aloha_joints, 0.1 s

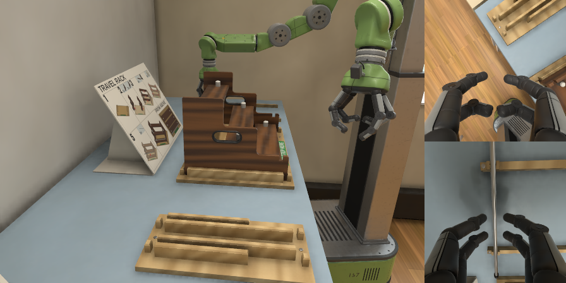R joints 4 21 32 37 145 109 -29, 604 -235 67, 0 0 -100, -98 18 -1, 28, tips 18 -22 146, 18 22 147, -18 22 147, -18 -21 147. L joints 61 -21 74 60 141 117 -145, 312 605 203, 16 27 -95, 71 -70 -8, 26, tips 18 21 137, 18 -21 147, -18 -11 108, -18 11 108. Torso joints 757. Base. Camera 668 1262 458, -5 -92 -38, -100 5 0
[1.059, -0.373, 1.297, 1.056, 2.463, 2.043, -2.539, 0.21, 0.018, 0.021, 0.137, 0.018, -0.021, 0.147, -0.018, -0.011, 0.108, -0.018, 0.011, 0.108, 0.072, 0.374, 0.552, 0.648, 2.527, 1.905, -0.508, 0.22, 0.018, -0.022, 0.146, 0.018, 0.022, 0.147, -0.018, 0.022, 0.147, -0.018, -0.021, 0.147, 0.757, 0.000, 0.000, 0.000]

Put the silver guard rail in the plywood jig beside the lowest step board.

[1.059, -0.372, 1.297, 1.056, 2.462, 2.043, -2.539, 0.21, 0.018, 0.021, 0.137, 0.018, -0.021, 0.147, -0.018, -0.012, 0.108, -0.018, 0.011, 0.109, 0.074, 0.381, 0.545, 0.643, 2.530, 1.899, -0.507, 0.22, 0.018, -0.022, 0.147, 0.018, 0.022, 0.147, -0.018, 0.022, 0.147, -0.018, -0.022, 0.147, 0.757, 0.000, 0.000, 0.000]
